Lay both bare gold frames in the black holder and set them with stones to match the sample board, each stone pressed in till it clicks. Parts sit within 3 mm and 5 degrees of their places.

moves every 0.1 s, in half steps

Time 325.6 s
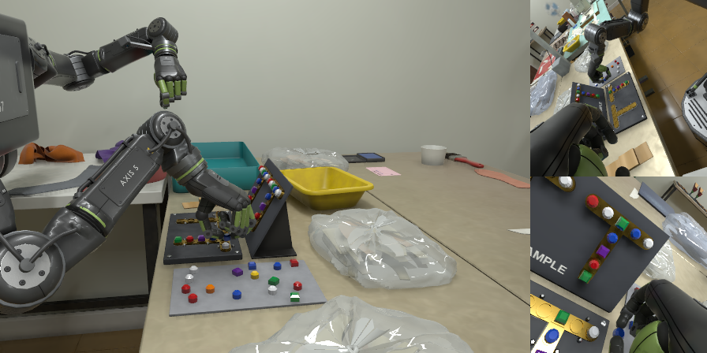C513 R480575441500600501600500504003t517533607i518558608m507543570r490541562l479540556e423561378 L434526540499600500468500595017t517475606i517430608m506456574r490460566l479461559e362502578

R482520555500494500500
R501520536
R509514518500496500500
hold
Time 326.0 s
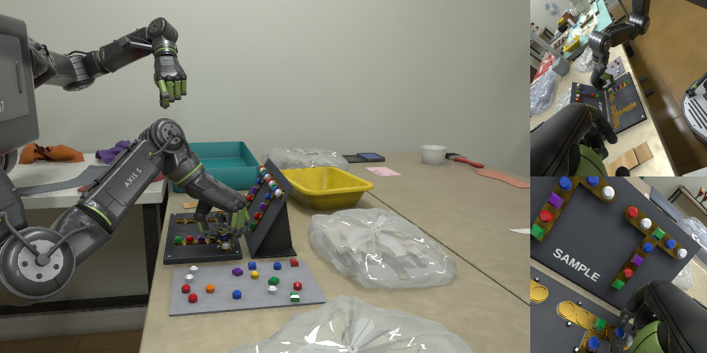C513 R479579449500600501600500507003t517533607i518558608m507543570r490541562l479540556e422562384 L434526540500600500469500595017t517475606i517430608m506456574r490460566l479461559e362502578

hold
hold
R499506498
R500512500e500500496
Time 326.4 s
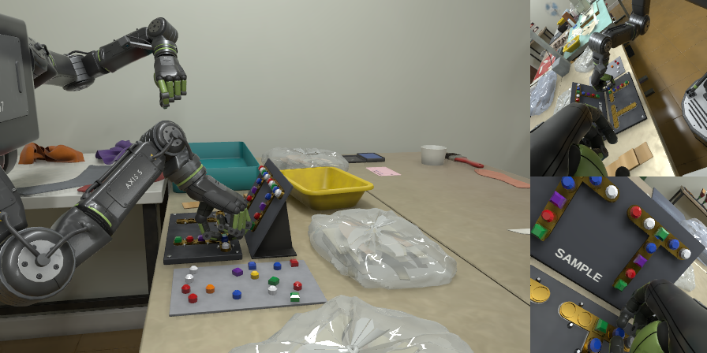C513 R479580450500600501600500508003t517533607i518558608m507543570r490541562l479540556e422563384 L434526540500600500469500595017t517475606i517430608m506456574r490460566l479461559e362502578

R499510498
hold
hold
R499502498i500499500
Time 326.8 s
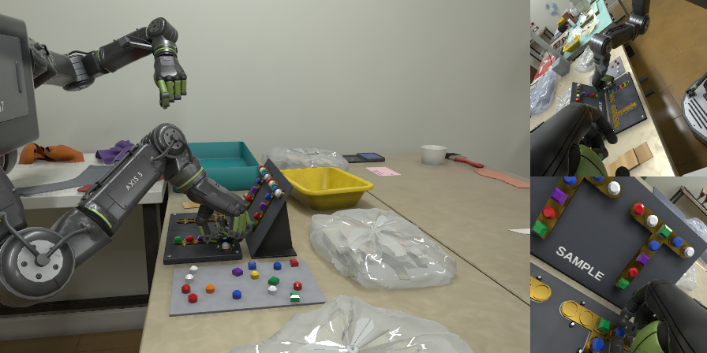C513 R479581450500600501600500508002t517533606i518558608m507543570r490541562l479540556e422562383 L434526540500600500468500595017t517475606i517430608m506456574r490460566l479461559e362502578

Ri500499500
Rt500497500i500502500
R499498498t500495500i500505500
R499488498t500493502i499508500m500500501r500500501l500500501
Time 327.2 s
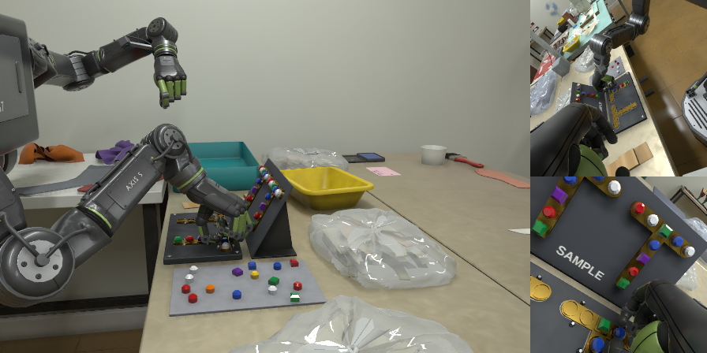C513 R479581450500600501600500508008t517529606i518561608m507543570r490541562l479540556e422562383 L434526540500600500469500595017t517475606i517430608m506456574r490460566l479461559e362502578

R499478498t500497500i499508500m500500503r500500502l500500502
R490480494t500501500i499503500
R481490490t500502499m499500503r500500502l500500502
R479498491r500500502
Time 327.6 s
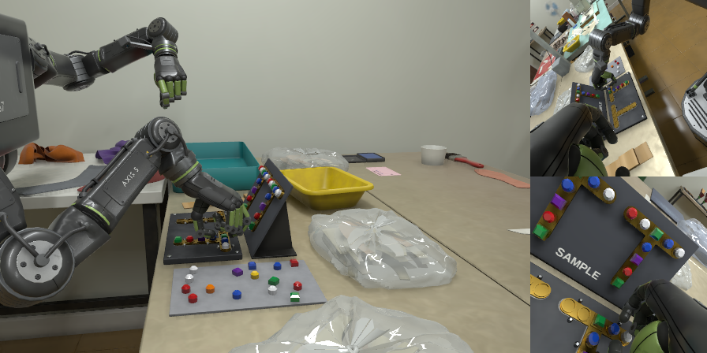C513 R477578449500600501600500508011t517528606i517566608m506543573r490540564l478540558e422562383 L434526540499600500469500595017t517475606i517430608m506456574r490460566l479461559e362502578

R482502492
R490512494l500499501
R496522497r500500501l501499501
R496528497
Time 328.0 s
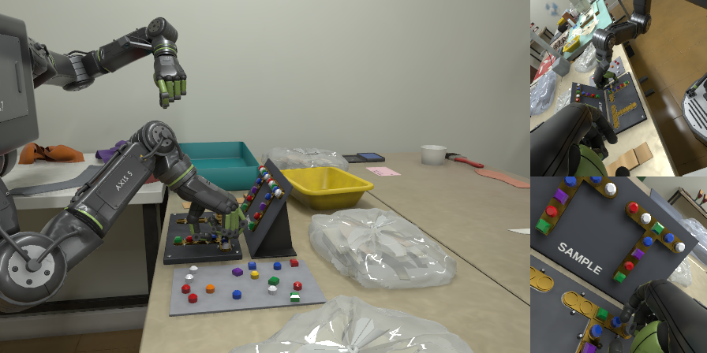C513 R476580448502600502600498507010t517529606i518565605m506543574r491540566l479539560e420563382 L434526540500600500469500595017t517475606i517430608m506456574r490460566l479461559e362502578

R495532498
R494530497i499501504
hold
Ri499502507
hold
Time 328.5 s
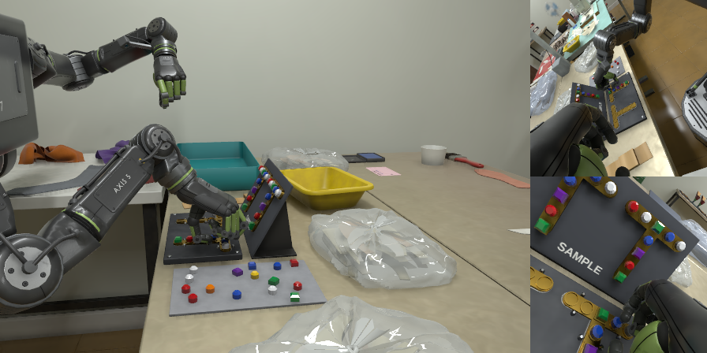C513 R476580448503600502600497507010t517529606i518564604m506543574r491540566l479539560e420564381 L433526540500600500469500595017t517475606i517430608m506456574r490460566l479461559e362502578

R492522498i498503508
R492496498i498503509
R492472493i498504508
R492470477498494505500i499503505
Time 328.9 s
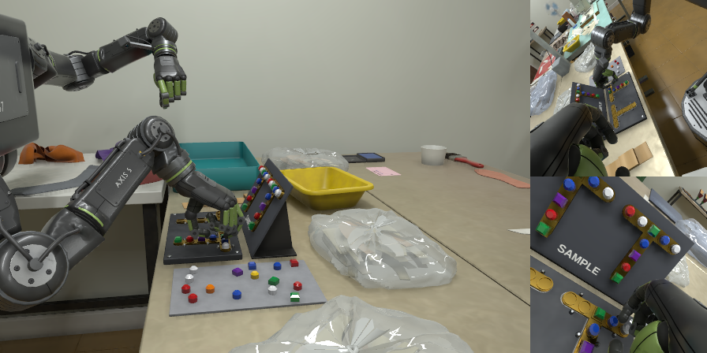C513 R475576447501600501600499508011t517529606i516568612m506543574r491540566l479539560e421563382 L434526540499600500468500595017t517475606i517430608m506456574r490460566l479461559e362502578

R488476461499486503500i500500499e504490457
R480490438500484500500i501498496
R476502422500484500500
R477510424500484500500i500498497
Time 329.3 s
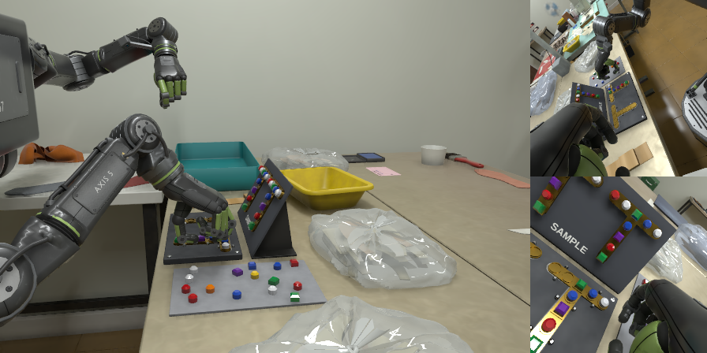C513 R471576434500600501598500520011t517529606i517566609m506543574r491540566l479539560e418562368 L434526539500600500469500595017t517475606i517430608m506456574r490460566l479461559e362502578

R481514435500482500500i500499499
R486516453500482500500
R491514471500486500500
R495508487500492500500
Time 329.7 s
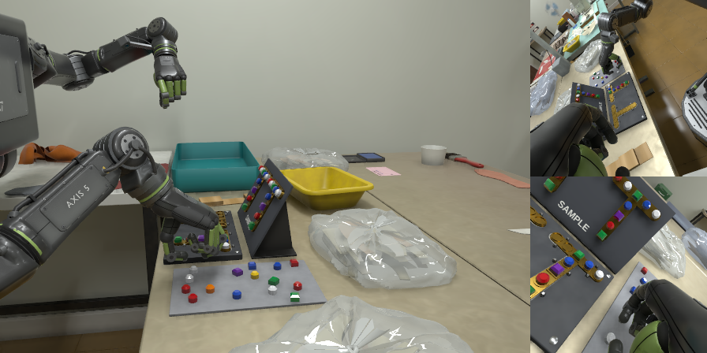C513 R469579425500600500595500531010t517529606i517566608m506543574r491540566l479539560e411559355 L434526540500600500468500595017t517475606i517430608m506456574r490460566l479461559e362502578

R497502495
hold
hold
R501514497
R501526497
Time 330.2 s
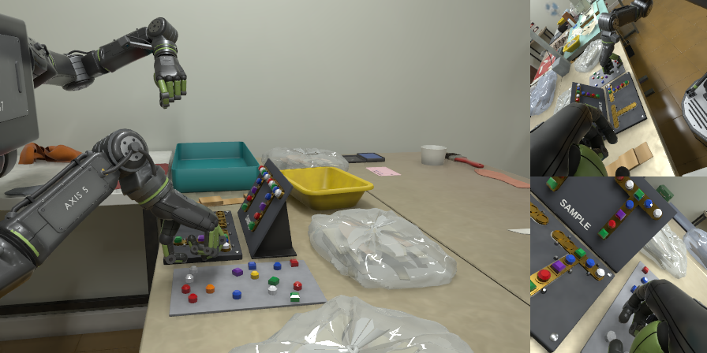C513 R469580425500600500595500531010t517529606i517566608m506543574r491540566l479539560e410559354 L434526540500600500468500595017t517475606i517430608m506456574r490460566l479461559e362502578

R500524496
R499514498
R499506498
hold
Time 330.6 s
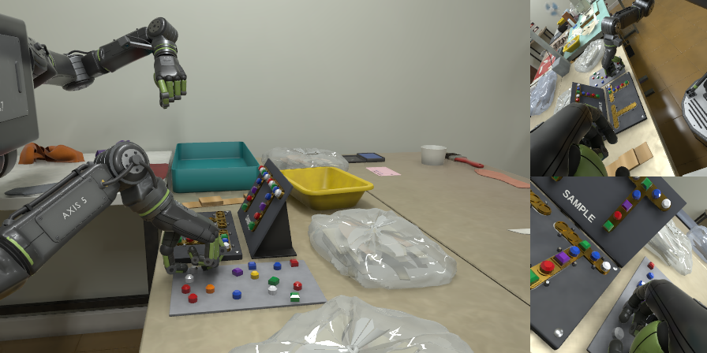C513 R468584425500600500595500531010t517529606i517566608m506543574r491540566l479539560e408559353 L434526540500600500469500595017t517475606i517430608m506456574r490460566l479461559e362502578

hold
hold
Rt500504500i501495500
hold
Rt500504500i500494499
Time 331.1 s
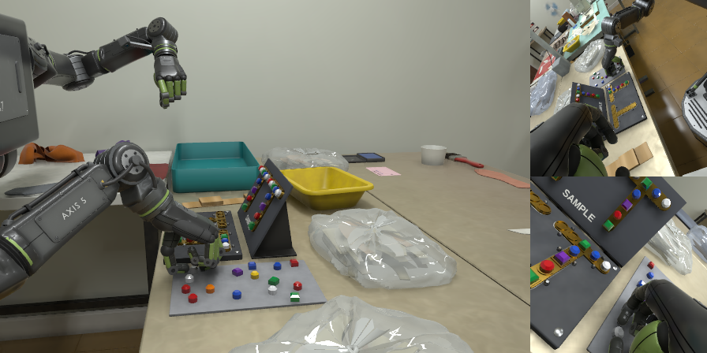C513 R468584425500600500595500531005t517532606i518562608m506543574r491540566l479539560e408559353 L434526540500600500469500595017t517475606i517430608m506456574r490460566l479461559e362502578

Ri500494499
hold
Rt500498500i500499500
Rt500499499i500499499m500501499r500500499l500500499
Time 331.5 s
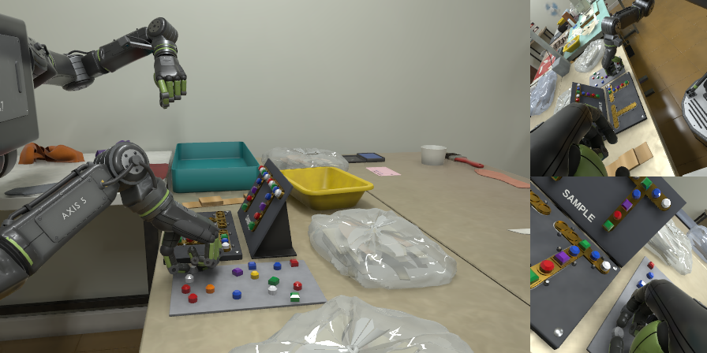C513 R468584425500600500595500531004t517532606i518559608m506543574r491540566l479539560e408559353 L434526540500600500469500595017t517475606i517430608m506456574r490460566l479461559e362502578

Rm500500498r499500497l500500498
Rt500502499i500498499m500500497l500500497
Rr500500497
R499492498m500500498l500501498
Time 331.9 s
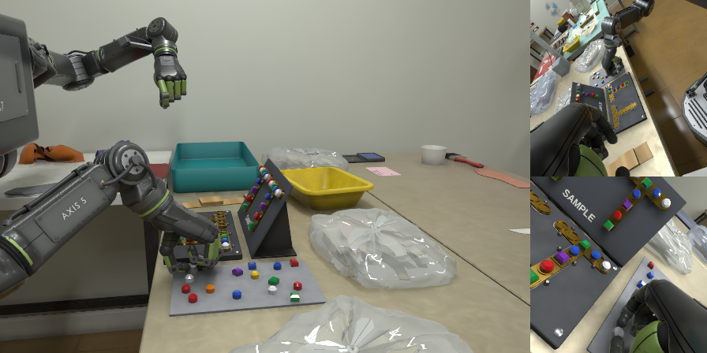C513 R468584425500600500595500531003t517533606i518558608m506543571r490540562l479539557e408559353 L434526540500600500469500595017t517475606i517430608m506456574r490460566l479461559e362502578

R499478498i500498499r500501499
R502466508
R507464526
R514468551
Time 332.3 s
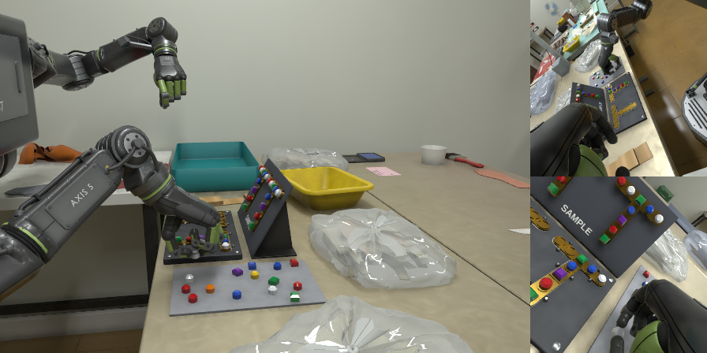C513 R469578428500600500595500531003t517533606i518558608m506543570r490541562l478540556e412559356 L434526540500600500469500595017t517475606i517430608m506456574r490460566l479461559e362502578

R520472575
R524480591
R524492596
R523502590
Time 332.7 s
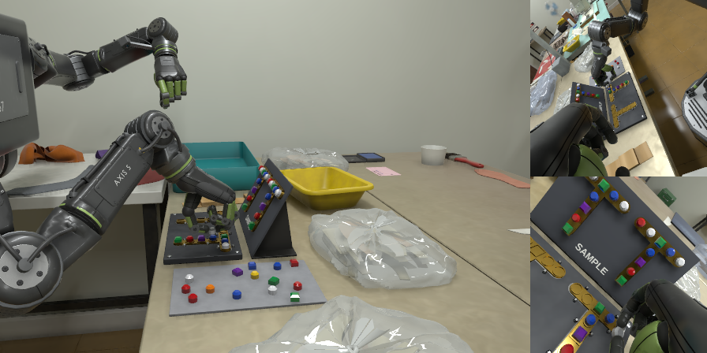C513 R475575448500600500595500531003t517533606i518558608m506543570r490541562l478540556e422561375 L434526540499600500468500595017t517475606i517430608m506456574r490460566l479461559e362502578

R518510576e525496564
R515516558502500499500
R509520538
R503514519
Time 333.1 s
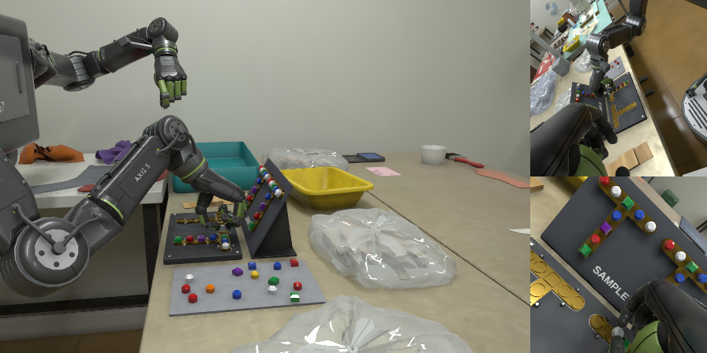C513 R478579460500600500595500531003t517533606i518558608m506543570r490541562l478540556e426560386 L434526540499600500469500595017t517475606i517430608m506456574r490460566l479461559e362502578

R500506504
hold
hold
hold
R499504498
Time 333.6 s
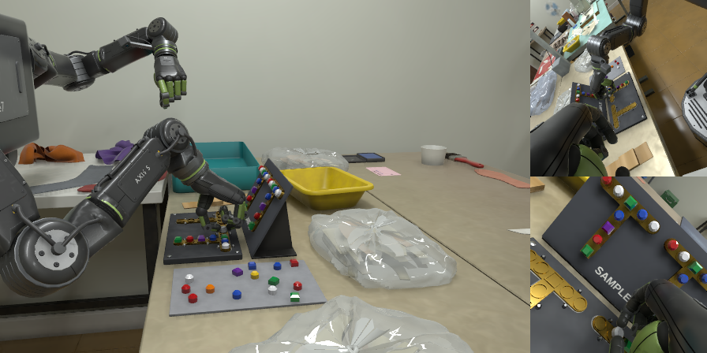C513 R478579460500600501595500531003t517533606i518558608m506543570r490541562l478540556e426561387 L434526540500600500469500595017t517475606i517430608m506456574r490460566l479461559e362502578

R499512498
hold
R497502499
hold
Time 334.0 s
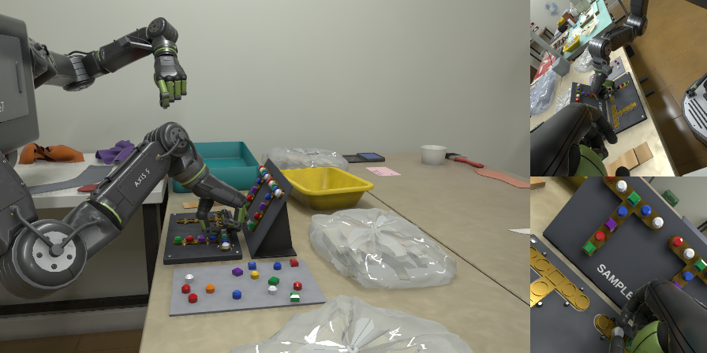C513 R478581460500600501595500531002t517533606i518558608m506543570r490541562l478540556e425561386 L434526540499600500468500595017t517475606i517430608m506456574r490460566l479461559e362502578

hold
hold
hold
R499500498i500499500
R499502498i500499500
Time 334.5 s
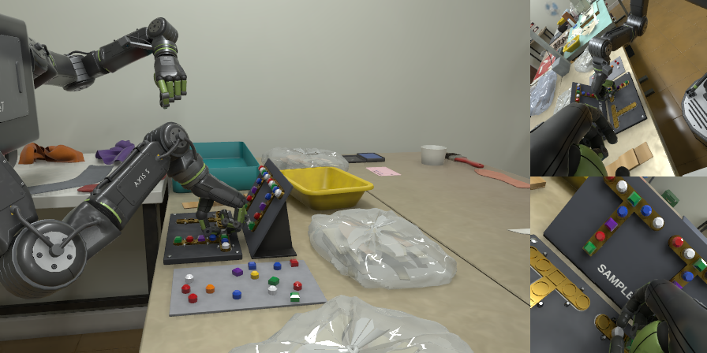C513 R478581461500600501595500531002t517533606i518558608m506543570r490541562l478540556e425561386 L434526540499600500469500595017t517475606i517430608m506456574r490460566l479461559e362502578

R499500498t500497501i500502500
R499496498t500495501i500505500
R499488498t500495501
R498478496t500498500i499505500m500500501r500500501l500500501
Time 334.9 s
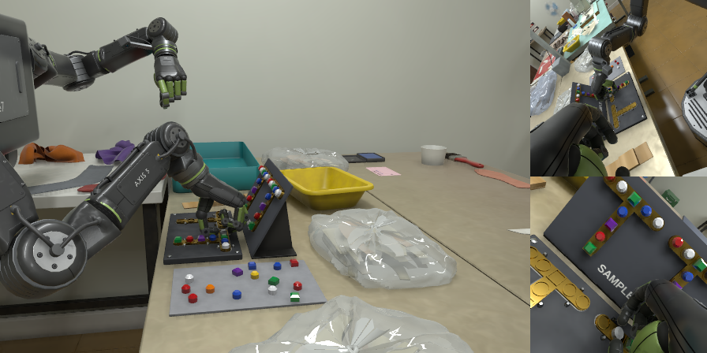C513 R478580460500600501595500531009t517529606i518562608m506543570r490541562l478540556e425561387 L434526540499600500469500595017t517475606i517430608m506456574r490460566l479461559e362502578

R492480493m500500503r500500502l500500502e508494494
R484488488m500500503l500499503e508494485
R483496486r500500502e500498484
R484502488m500501502r500500502
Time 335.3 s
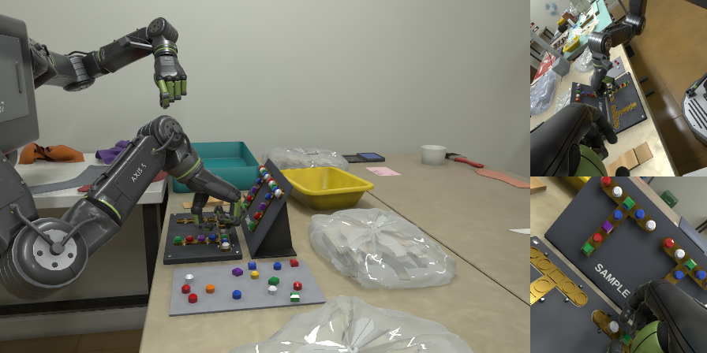C513 R475578459500600501595500531011t517528606i517566608m506543573r490541564l478539559e426560384 L434526540499600500469500595017t517475606i517430608m506456574r490460566l479461559e362502578

R490514494l501500501
R496522497r500499501
R496526497
R496530497
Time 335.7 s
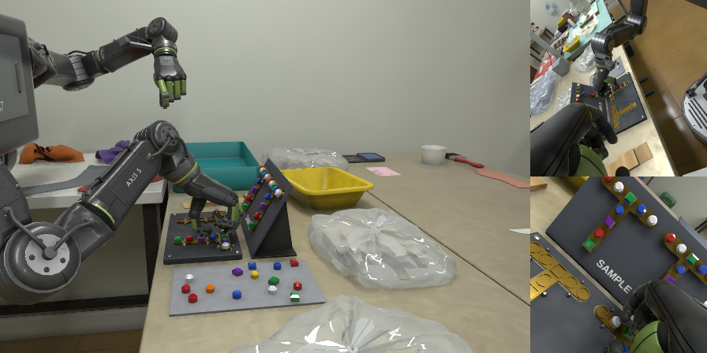C513 R475580458502600502595498531011t517528606i518565605m506544574r490540566l479539560e424561383 L434526540500600500469500595017t517475606i517430608m506456574r490460566l479461559e362502578

R495528498i499501504
Ri499502505
Ri499502506
Ri499503507
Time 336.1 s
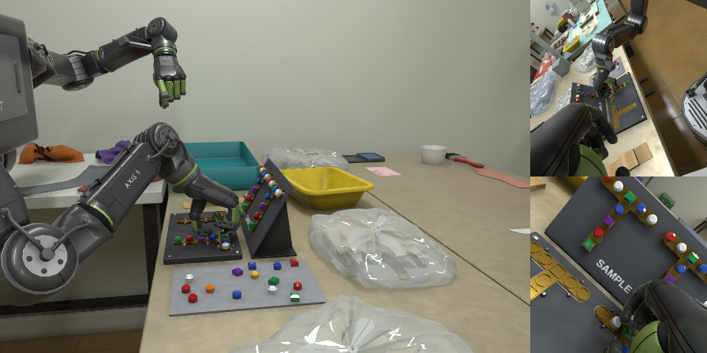C513 R475580458502600502595497531010t518528606i518564604m506544574r490540566l479539560e424561383 L433525539500600500469500595017t517475606i517430608m506456574r490460566l479461559e362502578

R494522497
R492496498i499504508
R492472493i498505508
R494470476497494504500
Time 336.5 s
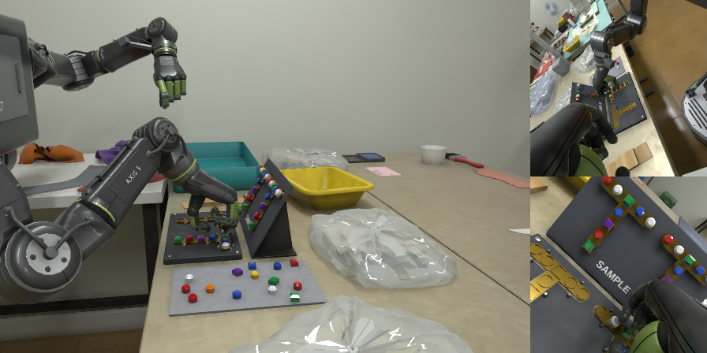C513 R474577458501600501595499531012t517528606i517567612m506544574r490540566l479539560e425561383 L434526540500600500468500595017t517475606i517430608m506456574r490460566l479461559e362502578

R495476453498488501500i500500499
R491488428500486500500i501498496
R488494411500486500500i501497496
R486498398500486500500e470480394
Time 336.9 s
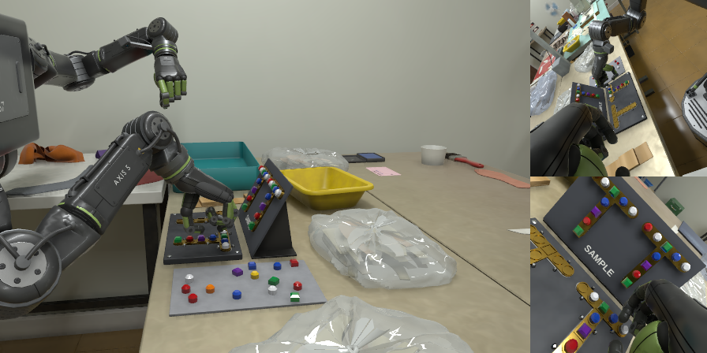C513 R473575444500600501592500540012t517528606i517566609m506544574r490540566l479539560e423559369 L434526540500600500469500595017t517475606i517430608m506456574r490460566l479461559e362502578

R485502392500486500500i500499499
R486506389501486502500
R486510394501486502500
R489510408500486500500
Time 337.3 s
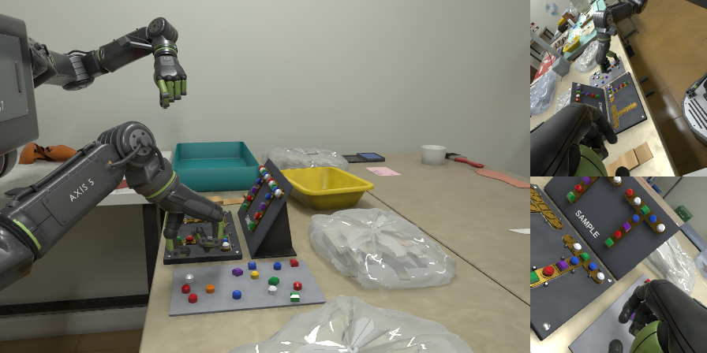C513 R470576421500600501587500549011t517529606i517565608m506544574r490540566l479539560e412551345 L434526540500600500468500595017t517475606i517430608m506456574r490460566l479461559e362502578

R492512425500488500500
R492510447500488500500
R495510466500488500500
R499506482500492500500
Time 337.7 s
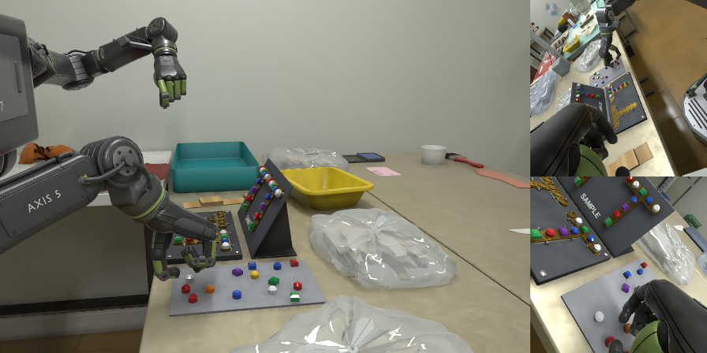C513 R468579409500600501582499557011t517529606i517565608m506544574r490540566l479539560e405543332 L434525540500600500468500595017t517475606i517430608m506456574r490460566l479461559e362502578

hold
hold
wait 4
R498500501
hold
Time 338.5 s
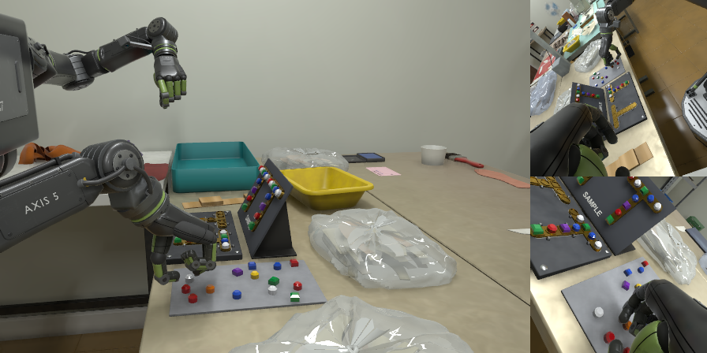C513 R468579408500600501581500558011t517529606i517565608m506544574r490540566l479539560e405542332 L434526539500600500469500595017t517475606i517430608m506456574r490460566l479461559e362502578

hold
hold
R500514496
R500528496
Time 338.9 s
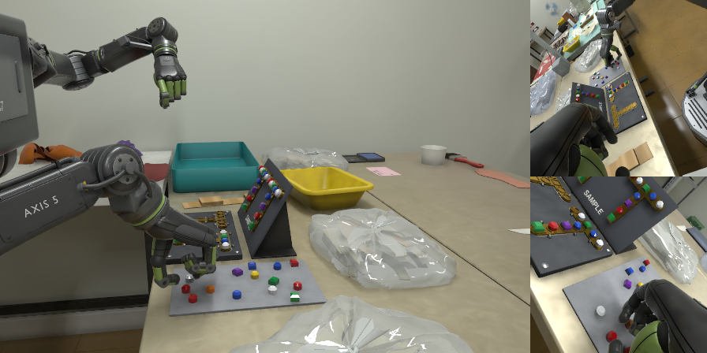C513 R468581408500600501581500558011t517529606i517565608m506544574r490540566l479539560e405542332 L434526540500600500469500595017t517475606i517430608m506456574r490460566l479461559e362502578

R500526496
R499514498
R499506498
hold
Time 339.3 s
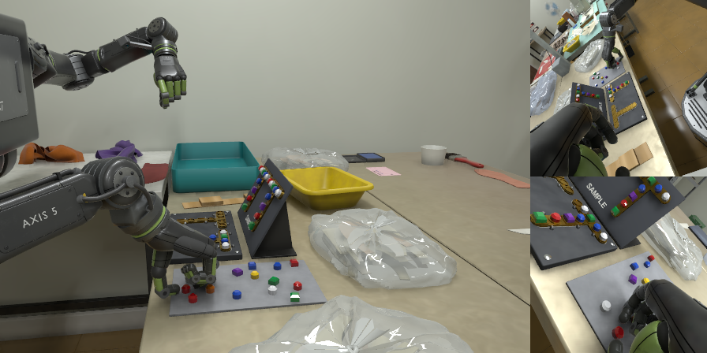C513 R468584408500600501581500558011t517529606i517565608m506544574r490540566l479539560e403543332 L434526540500600500469500595017t517475606i517430608m506456574r490460566l479461559e362502578

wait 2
Rt500505500i500495500
hold
Ri501494500
Ri501494499
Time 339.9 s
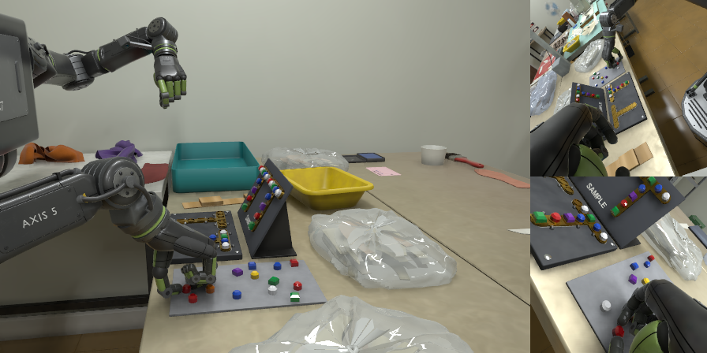C513 R468584408500600501581500558004t517533606i518561608m506544574r490540566l479539560e403543332 L434526540500600500469500595017t517475606i517430608m506456574r490460566l479461559e362502578

Rt500501500i501494499
Rt500498500i500499499
Rt501499499i500499499m500500498r500500498l500500498
Rt501502499i500498499m500500497
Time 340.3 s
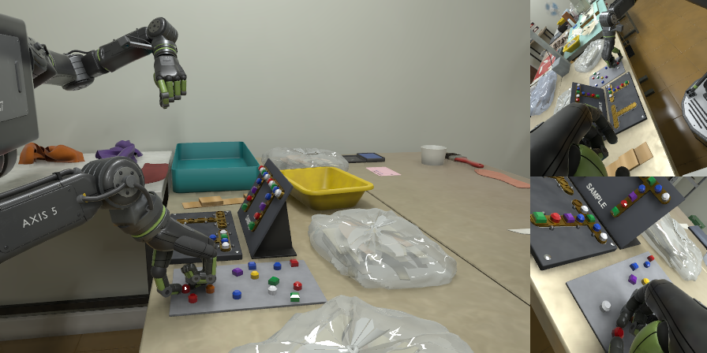C513 R468584408500600501581500558004t517532606i518558608m506544574r490540565l479539559e403543332 L434526540500600500469500595017t517475606i517430608m506456574r490460566l479461559e362502578

Rm500500497r500500497l500500497
Rm500500498r500501498
R500492500m500500498r500501498l500501498
R500478500
